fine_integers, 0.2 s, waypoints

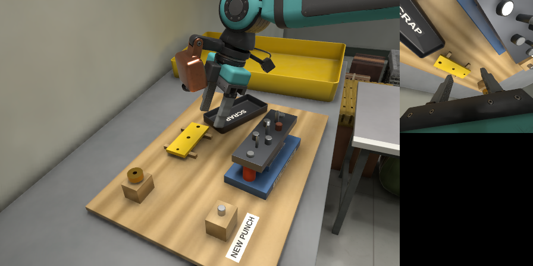R 800 89 124, 20 30 -93, -83 56 0, 64. Camera 511 548 480, 46 -65 -60, -84 -54 -6
80000,8867,12410,-13225,24774,2475,6391

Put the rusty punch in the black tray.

77462,8610,14012,-10621,26681,1567,6391
